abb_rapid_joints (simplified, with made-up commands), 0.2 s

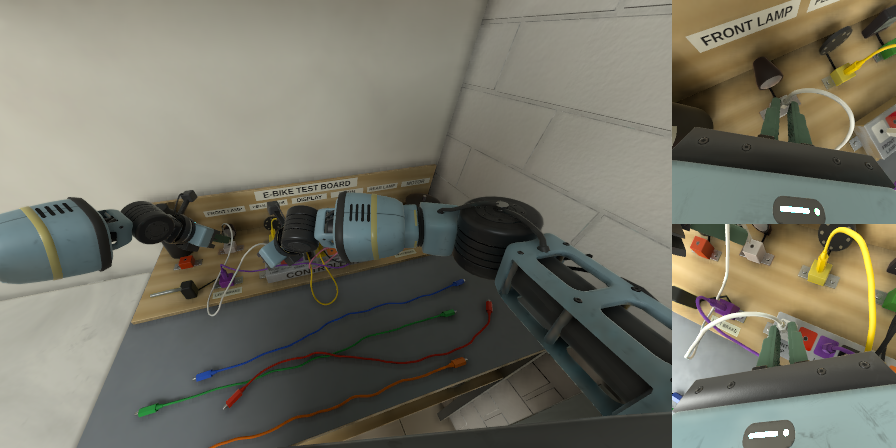R joints 99 5 -98 81 62 -49 40, 543 130 79, 42 45 -79, 74 -68 0, 12. L joints 109 51 -115 87 86 -30 13, 630 292 71, 56 -30 -77, -47 -89 0, 12. Torso joints 490. Base. Head -4 40. Camera 135 -6 523, 76 -5 -64, -7 -100 0
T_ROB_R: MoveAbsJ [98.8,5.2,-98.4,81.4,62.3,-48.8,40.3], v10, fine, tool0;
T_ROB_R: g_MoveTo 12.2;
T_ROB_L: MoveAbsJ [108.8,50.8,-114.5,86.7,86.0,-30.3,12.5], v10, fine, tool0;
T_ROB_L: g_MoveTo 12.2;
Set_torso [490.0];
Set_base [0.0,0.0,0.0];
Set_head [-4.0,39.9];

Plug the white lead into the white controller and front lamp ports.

T_ROB_R: MoveAbsJ [98.5,5.1,-98.4,81.1,62.2,-48.6,40.1], v20, fine, tool0;
T_ROB_R: g_MoveTo 0.2;
T_ROB_L: MoveAbsJ [108.5,50.7,-114.6,86.8,85.5,-30.0,13.0], v20, fine, tool0;
T_ROB_L: g_MoveTo 0.2;
Set_base [-0.1,0.0,0.0];
Set_head [-4.1,39.8];
